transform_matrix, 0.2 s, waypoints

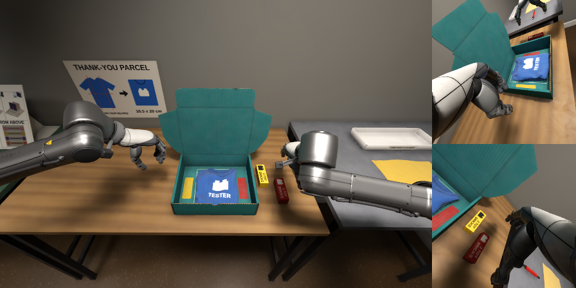R 552 -262 950, 0 -21 -98, 100 0 0, 104, tips 8 -20 128, 25 123 129, 6 123 129, -11 124 125. L 548 212 991, 0 0 -100, -64 77 0, 37, tips 14 -24 134, 25 -78 135, 7 -78 135, -12 -78 132. Base. Head 0 42. Camera 139 0 1445, 74 0 -67, 0 -100 0
right matrix: 0.004 1.000 0.003 0.552 0.977 -0.003 -0.211 -0.262 -0.211 0.004 -0.977 0.950; gripper: 0.104; thumb: 0.008 -0.020 0.128; index: 0.025 0.123 0.129; middle: 0.006 0.123 0.129; ring: -0.011 0.124 0.125
left matrix: -0.771 -0.637 -0.001 0.548 -0.637 0.771 0.005 0.212 -0.002 0.004 -1.000 0.991; gripper: 0.037; thumb: 0.014 -0.024 0.134; index: 0.025 -0.078 0.135; middle: 0.007 -0.078 0.135; ring: -0.012 -0.078 0.132
base: 0.000 0.000 0.000
head: -0.002 0.732

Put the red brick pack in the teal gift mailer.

right matrix: 0.012 1.000 0.001 0.552 0.977 -0.012 -0.211 -0.258 -0.211 0.003 -0.977 0.938; thumb: 0.008 -0.021 0.127; index: 0.025 0.122 0.129
left matrix: -0.771 -0.637 -0.001 0.548 -0.637 0.771 0.005 0.213 -0.002 0.004 -1.000 0.991; gripper: 0.038; index: 0.025 -0.078 0.136; middle: 0.007 -0.077 0.135; ring: -0.011 -0.078 0.132
